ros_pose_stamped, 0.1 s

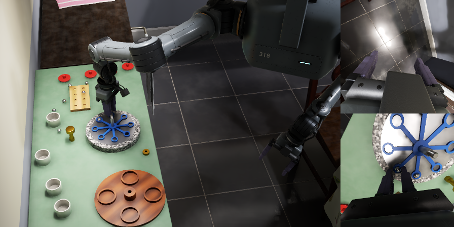R 220 -614 915, 0 0 -100, 100 -10 0, 22. L 161 35 789, 26 -38 -89, -15 -92 35, 94. Base. Camera 1464 86 2193, -69 -25 -68, -34 94 0
right_pose: {position: {x: 0.2199, y: -0.6137, z: 0.9149}, orientation: {x: 0.741, y: 0.671, z: 0.002, w: 0.000}}
right_gripper: {position: 0.0223}
left_pose: {position: {x: 0.1615, y: 0.0346, z: 0.7890}, orientation: {x: 0.970, y: -0.050, z: 0.146, w: 0.190}}
left_gripper: {position: 0.0940}
base: {forward: 0.0000, left: 0.0000, turn_left: 0.000}

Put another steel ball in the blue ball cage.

right_pose: {position: {x: 0.2030, y: -0.6444, z: 0.9209}, orientation: {x: 0.742, y: 0.670, z: 0.001, w: 0.001}}
right_gripper: {position: 0.0273}
left_pose: {position: {x: 0.1616, y: 0.0343, z: 0.7888}, orientation: {x: 0.970, y: -0.050, z: 0.146, w: 0.190}}
